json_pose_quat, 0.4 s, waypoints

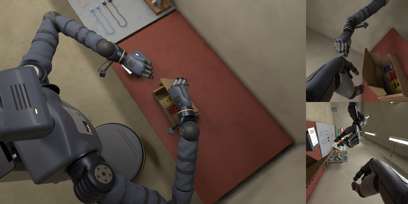R 544 -105 333, 79 41 -45, -22 88 42, 0, tips 16 38 123, 17 54 124, 6 43 73, -10 41 65, -21 39 59. L 468 39 270, 48 -29 -83, -16 90 -41, 17, tips 15 -24 125, 15 -69 126, 7 -43 74, -10 -40 66, -21 -40 59. Base. Camera 263 -318 1115, 16 27 -95, 80 -60 -4
{"right": {"position": [0.544, -0.105, 0.333], "rotation": [0.464, 0.003, 0.851, 0.245], "gripper": 0.000, "thumb": [0.016, 0.038, 0.123], "index": [0.017, 0.054, 0.124], "middle": [0.006, 0.043, 0.073], "ring": [-0.010, 0.041, 0.065], "little": [-0.021, 0.039, 0.059]}, "left": {"position": [0.468, 0.039, 0.270], "rotation": [0.231, -0.128, 0.947, -0.183], "gripper": 0.017, "thumb": [0.015, -0.024, 0.125], "index": [0.015, -0.069, 0.126], "middle": [0.007, -0.043, 0.074], "ring": [-0.010, -0.040, 0.066], "little": [-0.021, -0.040, 0.059]}, "base": [0.000, 0.000, 0.000]}

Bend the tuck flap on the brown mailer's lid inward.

{"right": {"position": [0.594, -0.121, 0.276], "rotation": [0.339, -0.016, 0.905, 0.255], "thumb": [0.015, 0.040, 0.123], "index": [0.016, 0.052, 0.124], "middle": [0.006, 0.043, 0.074], "ring": [-0.010, 0.041, 0.066], "little": [-0.021, 0.039, 0.060]}, "left": {"position": [0.469, 0.006, 0.314], "rotation": [0.145, -0.250, 0.936, -0.200], "gripper": 0.019, "thumb": [0.015, -0.022, 0.125], "index": [0.015, -0.070, 0.126], "middle": [0.006, -0.044, 0.073], "little": [-0.021, -0.039, 0.058]}}
